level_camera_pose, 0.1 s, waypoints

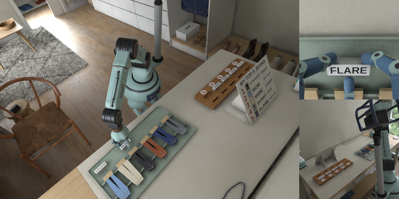R -293 968 563, -1 100 0, 96 1 27, 44, tips 0 -30 147, 26 15 146, -26 15 146. Base. Camera 1001, -11 74 66, 99 15 0
R427742391499600500596501527044t500500500i500500500m500500500 B500500500

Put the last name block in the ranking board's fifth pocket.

R427743391500600499596501528044i501500500
